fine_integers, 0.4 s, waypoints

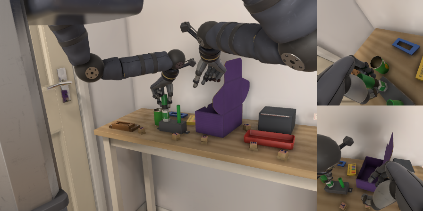R 497 47 230, 0 51 -86, 100 1 0, 19, tips 15 23 124, 16 70 125, 6 44 74, -10 41 66, -22 39 59. L 524 252 118, 1 0 -100, -15 -99 0, 22, tips 16 -25 124, 25 -61 126, 6 -65 126, -10 -42 56, -22 -42 51. Base. Camera -193 -458 389, 67 70 -26, 71 -70 -7
49653,4670,23008,-19051,-19276,-5316,1880,1520,2303,12418,1566,6971,12495,580,4396,7437,-964,4061,6594,-2160,3920,5949,52377,25250,11781,-31294,2336,-171,2245,1586,-2534,12415,2464,-6072,12560,617,-6487,12555,-980,-4176,5608,-2172,-4157,5091,0,0,0

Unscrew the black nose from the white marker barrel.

49559,4723,23058,-19056,-19284,-5319,1880,1527,2305,12423,1568,6981,12504,568,4394,7445,-965,4062,6602,-2127,3916,5880,52136,25126,11698,-28654,12980,57,3818,1486,-2116,12415,2360,-7512,12481,619,-7251,12553,-979,-4073,6202,-2172,-4056,5391,-14,1,-2
